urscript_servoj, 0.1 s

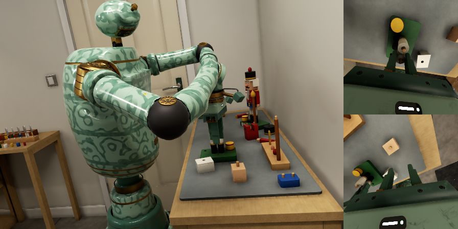R joints 75 40 -70 120 124 -130 139, 403 -152 968, 0 0 -100, -27 -96 0, 38. L joints 104 18 -115 115 108 -79 118, 375 47 909, 2 0 -100, -2 -100 0, 21. Torso joints 328. Base. Camera 425 -958 1255, -19 95 -23, 97 16 -15
servoj([1.3033, 0.6895, -1.2175, 2.0982, 2.1707, -2.2638, 2.4227]) # right
rq_move(167) # right
servoj([1.8186, 0.3146, -2.0018, 2.0005, 1.8855, -1.3797, 2.0552]) # left
rq_move(205) # left
set_torso([0.328])
set_base([0.000, 0.000, 0.0000])

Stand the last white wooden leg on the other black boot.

servoj([1.3034, 0.6893, -1.2173, 2.0974, 2.1708, -2.2639, 2.4222]) # right
servoj([1.8175, 0.3144, -2.0018, 1.9981, 1.8858, -1.3795, 2.0530]) # left
rq_move(168) # left
set_base([0.000, 0.000, 0.0003])
